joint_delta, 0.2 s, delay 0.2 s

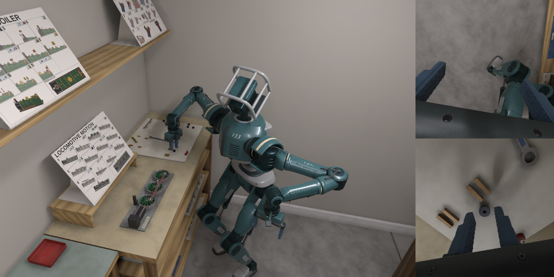R joints 73 105 -83 138 -94 81 -71, 250 -387 42, 0 0 -100, -97 -25 0, 29. L joints 90 122 -100 141 -98 84 -135, 189 420 33, 0 0 -100, 42 -91 0, 110. Torso joints 354. Base. Camera 936 1023 1107, -47 -70 -54, -84 54 2

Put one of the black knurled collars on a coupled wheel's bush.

R478493475494468465506500
